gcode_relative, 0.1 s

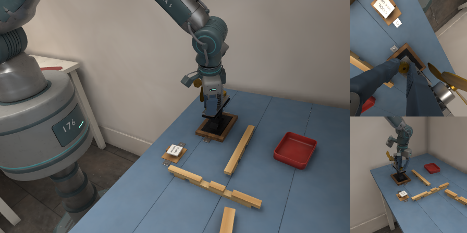R 631 120 922, -8 23 -97, -27 93 24, 22. Base. Camera 733 -509 1340, -28 77 -58, 96 25 -12

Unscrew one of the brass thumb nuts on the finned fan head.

G91 G1 X-1.7 Y-1.3 Z0.0 A0.1 B-0.2 C12.7 S9.0
